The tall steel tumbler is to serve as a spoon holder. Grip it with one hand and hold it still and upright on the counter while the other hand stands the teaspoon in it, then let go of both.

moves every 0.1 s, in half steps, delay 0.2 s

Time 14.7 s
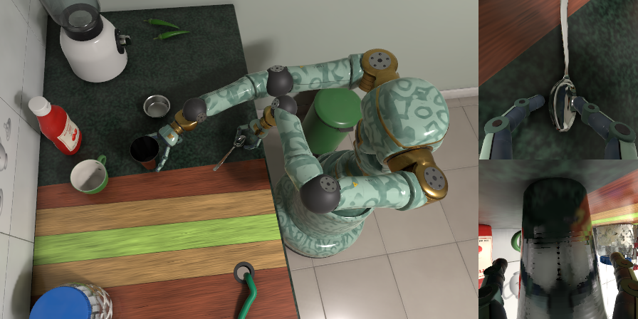C567 R455708333428534439565500424082t500453597i500546597e543696388 L519719350445581481428466561020t500515597i500485597e558672298

Rt500504500i500496500 L502504500t500495500i500504501
Ri500496500 Lt500494500i500503501
Rt500503500i500496500 L502502500t500494500i500503501
Ri500496500 Lt500494500i500504501
Rt500502500i500496500 L502502500t500499499i500501500
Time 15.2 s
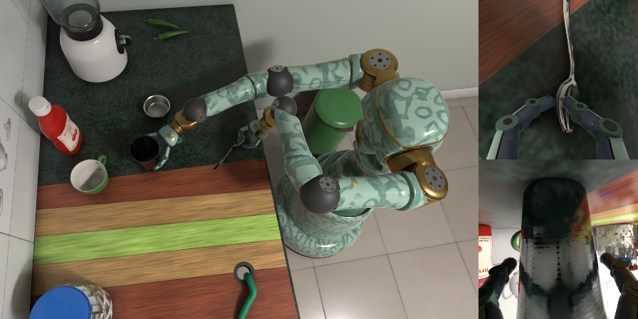C567 R455708333428534439565500424070t500459597i500540597e543696388 L519720350445581481428466561004t500507597i500493596e558672298

Rt500503500i500496500 Lt500495497i500505497
Ri500496500 Lt500492495i500509495
Rt500503500i500496500 L500500500
Rt500497500i500496500 L502490500
Ri500495500 L502476500
Rt500501500i500497500 L500462498i500509496
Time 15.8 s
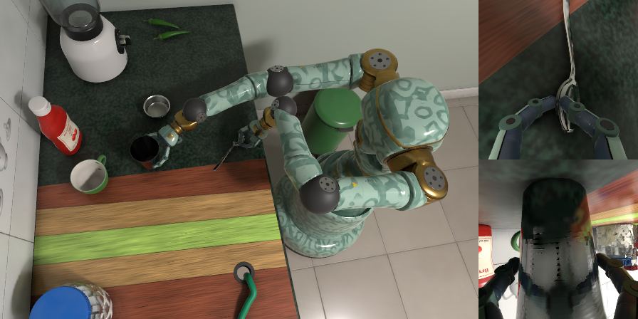C567 R455708333429534439565500424059t500464597i500534597e543696388 L519720350445581481428465560000t500505596i500494596e558672298

Rt500509500i500490500 L496456497t500495498i500507497
Rt500514500i500484499 L494454497t500497499i500505498
Rt500513500i500482498 L492456497
Rt500513499i500480497 L494472497
L500490498t500495498
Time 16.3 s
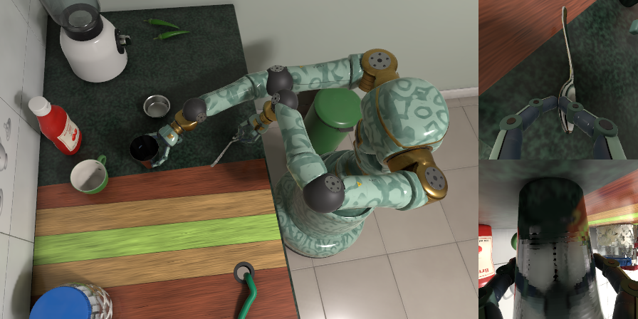C567 R455708333428534439565500424056t500465597i500531597e543696388 L517709350445581481428466561000t500505596i500495596e559667298

hold
Ri500481497
hold
hold
hold
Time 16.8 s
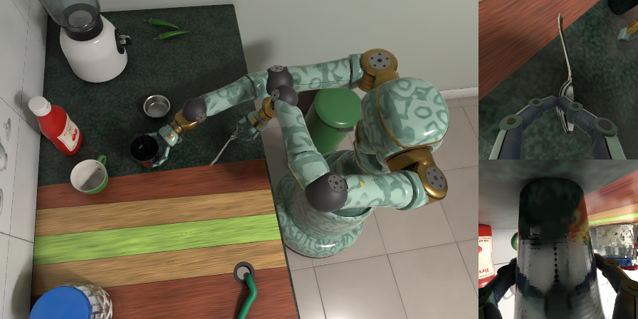C567 R455708333429534439565500424055t500465596i500531597e543696388 L516707349445581481428466560000t500504596i500495596e560666298

hold
hold
L494482497514492500500
L485464492529484503500
L480458488533482504500
L480458488531482502500
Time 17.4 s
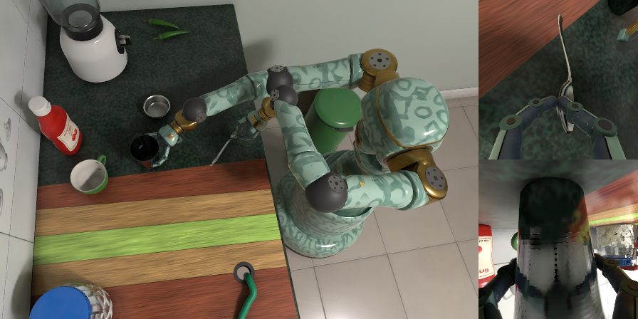C567 R455708333429534439565500424055t500465596i500531597e543696388 L515705349446582484426461555000t500504596i500495596e560666296

L478460489532482502500
L476462489533480504500
L476462489532480502500
L476462487531482502500
L476464487531482504500
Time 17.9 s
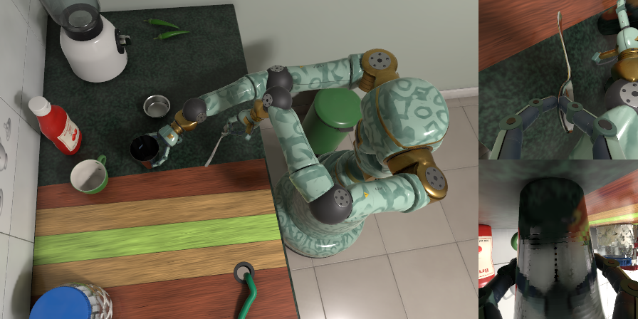C567 R455708333429534439565500424055t500465596i500531597e543696388 L508694346445584500419447526000t500504596i500495596e561666291

L474464487533480504500
L474464487532482502500
L474466487532482502500
L472468485531482504500
L472468485531482504500
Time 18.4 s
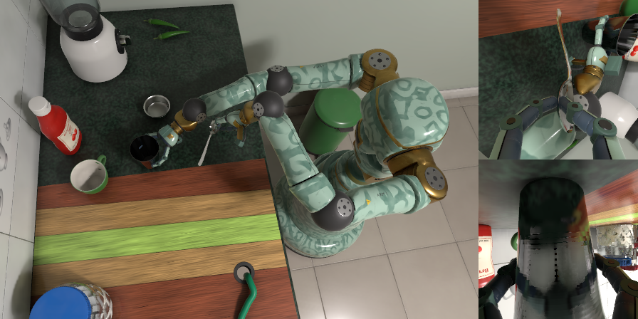C567 R455708333429534439565500424055t500465596i500531597e543696388 L500684343443580516418443495000t500504596i500495596e562667288

L472468485532480502500
L472468485532480502500
L470470486533482504500
L470472486531482504500
L470472486531482502500
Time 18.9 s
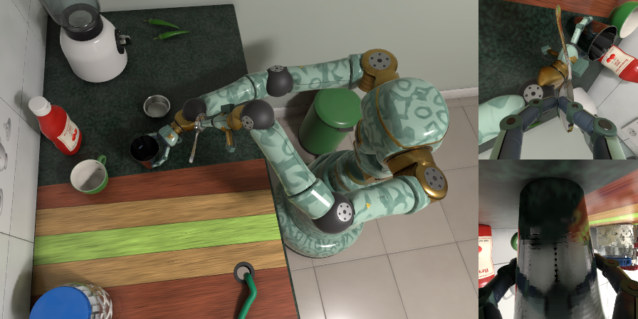C567 R455708333429534439565500424055t500465596i500531597e543696388 L492677340438573527423447466000t500504596i500495596e562668287

R508496501 L470472486532482502500
L468474486532480502500
L468476486531480504500
L468476484531482504500
L466478484532482502500
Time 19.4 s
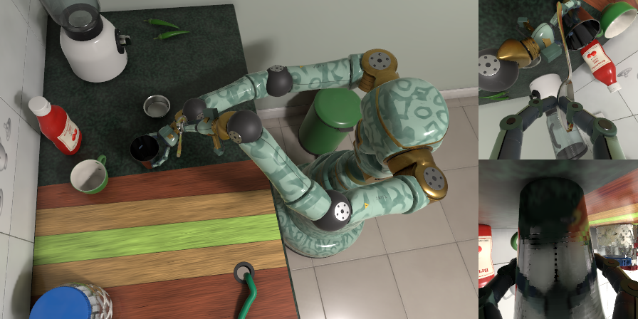C567 R455708333428534439565501424055t500465596i500531597e543696388 L483669336431563536432461438000t500504596i500495596e561668289

L466482484532480502500
L466484484533480504500
L464490484531482504500
L464500486531482502500
L466526486524486501500
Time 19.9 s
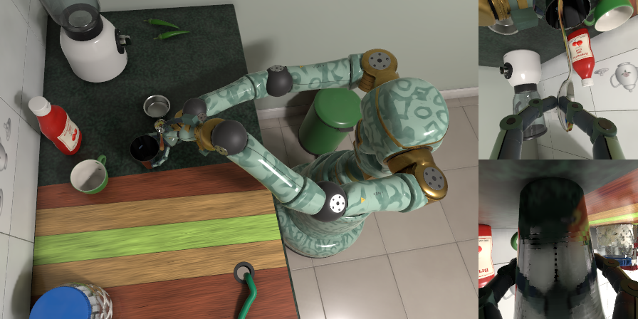C567 R455708333428534439565500424055t500465596i500531597e543696388 L472664332423549540446482418000t500504596i500495596e560669294

L470552488516490502500
L483572494
L496582500
L504574500
L506562501
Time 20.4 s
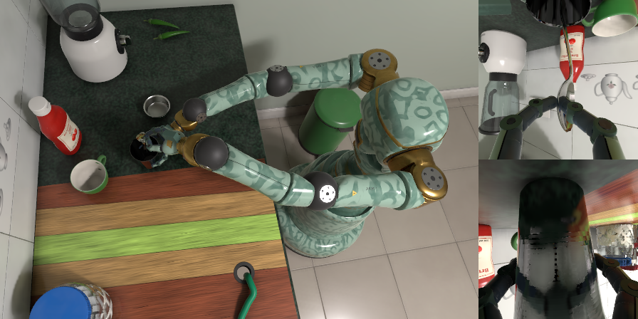C567 R455708333429534439565500424055t500465596i500531597e543696388 L462676329418541539456497410000t500504596i500495596e557678298

L504548501
L504536501
L506528501
L506522501
L506510501
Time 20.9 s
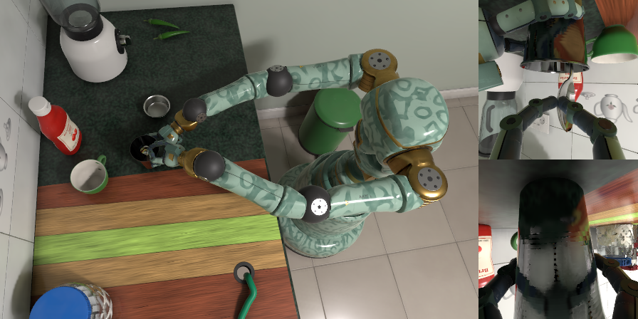C567 R455708333429534439565500424055t500465596i500531597e543696388 L461691329418541539456497410000t500504596i500495596e557685295

L506502501
hold
hold
Lt500497499i500505498
Lt500499500i500502500
Lt500501500i500499500
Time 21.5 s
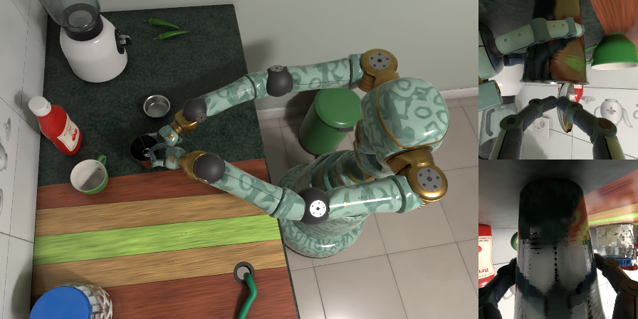C567 R455708333428534439565500424055t500465596i500531597e543696388 L461693329418541539456497410000t500504596i500495596e557686295

Lt500503500i500497500
Lt500505500i500495500
Lt500518499i500483500
Lt500518500i500483501
hold
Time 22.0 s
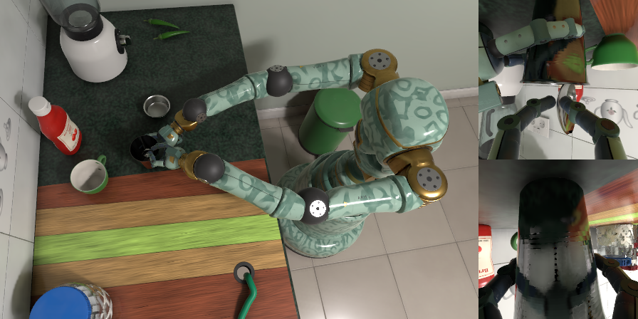C567 R455708333429534439565500424055t500465596i500531597e543696388 L461693329418541539456497410004t500507596i500492596e557686295

hold
hold
hold
hold
hold
hold
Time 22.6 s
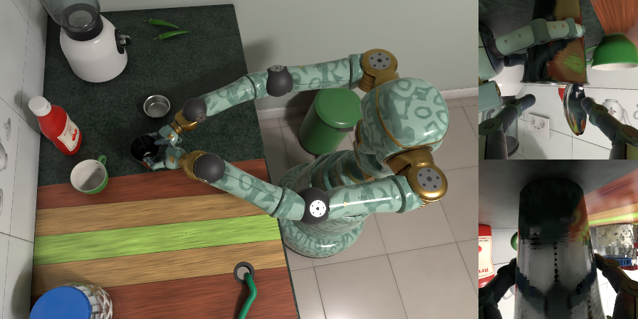C567 R455708333429534439565500424055t500465596i500531597e543696388 L461693329418541539456497410039t500525596i500476597e557686295

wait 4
L510498501
hold
hold
hold
Rt500507500i500489499 L521488493
Rt500501500i500499500 L537478487
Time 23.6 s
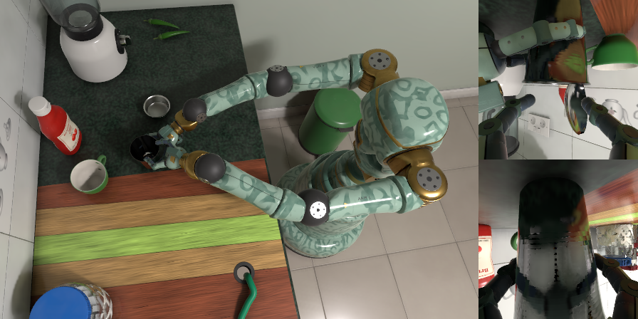C567 R455708333429534439565500424055t500465596i500531597e543696388 L462693329418541539456497410039t500525596i500475597e557686295

Rt500498500i500502500 L548468482
Rt500496500i500504500 L552462479
Rt500492500i500509500 L550456480
R508496503t500486500i500516500 L546452482
R520492514t500489500 L540454483
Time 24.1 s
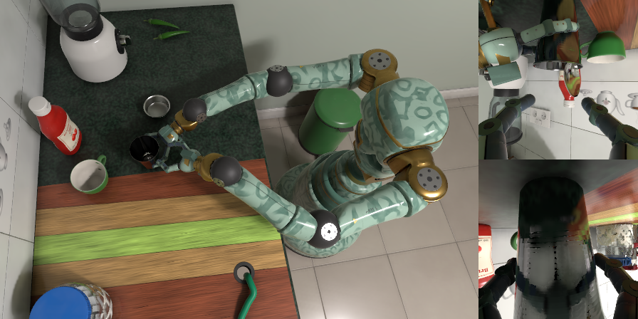C567 R455708333428534439565501424065t500461596i500536597e543696388 L473685324418541539456497410039t500525596i500475597e563685280

R534488528t500494500 L533462488
R545482537e502502580 L520476496
R549474538t500501500 Le502490498
R547468539
R545464537i500499500
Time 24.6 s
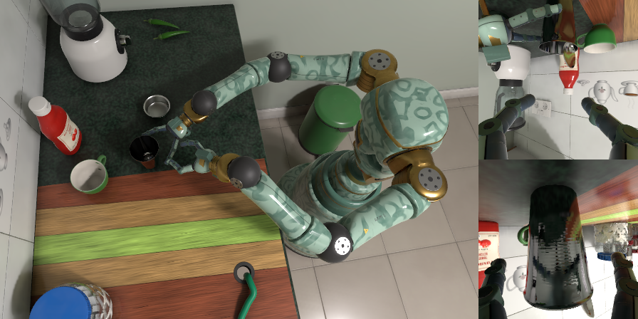C567 R463704340428534439565501424083t500450596i500550597e544696405 L479677321418541539456497410039t500525596i500475597e566681274

R538466532
R531470522
R520480512
L504498500
hold
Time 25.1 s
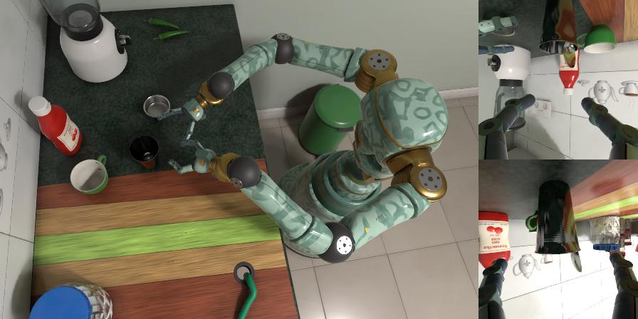C567 R471697347428534439565501424083t500451596i500549597e547695416 L479677321418541539456497410039t500525596i500475597e566681274

hold
hold
hold
R502500498 L502498500
R500500498 L500498500
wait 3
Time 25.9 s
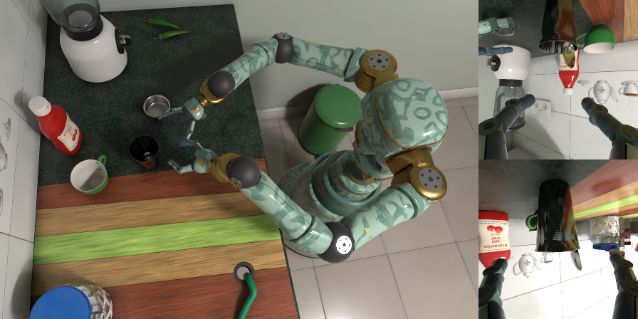C567 R471697347429534439565500424083t500451596i500549597e547695416 L479677321418541539456497410039t500525596i500475597e566681274

hold
R502498500
hold
hold
hold
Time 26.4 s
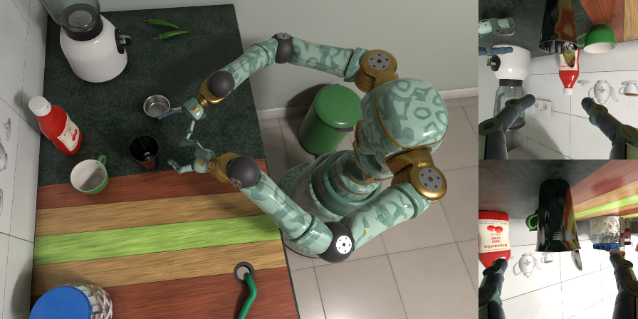C567 R471697347428534439565500424083t500451596i500549597e547695416 L479677321418541539456497410039t500525596i500475597e566681274

hold
R504498500
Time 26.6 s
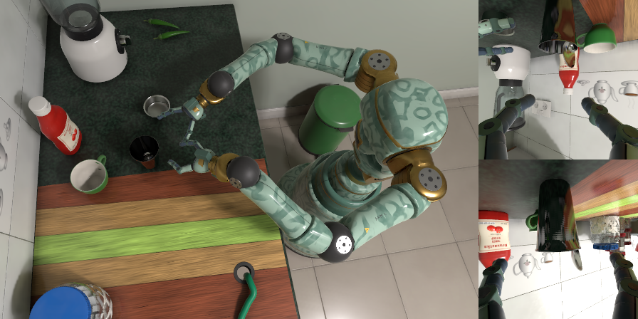C567 R471697347428534439565500424083t500451596i500549597e547695416 L479677321418541539456497410039t500525596i500475597e566681274

done
